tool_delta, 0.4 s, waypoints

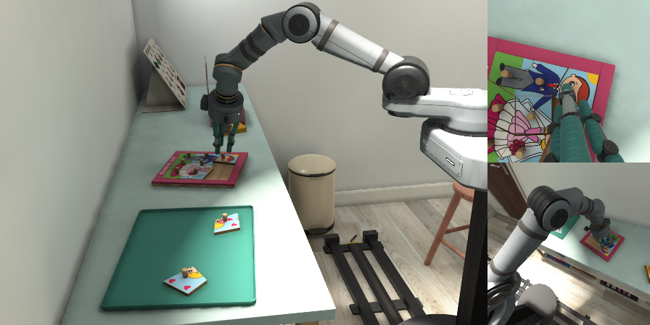R -91 548 1464, -12 90 41, 70 -21 68, 27. Base. Camera 614, -2 38 92, 100 5 0

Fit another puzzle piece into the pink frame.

R409407441508485500500
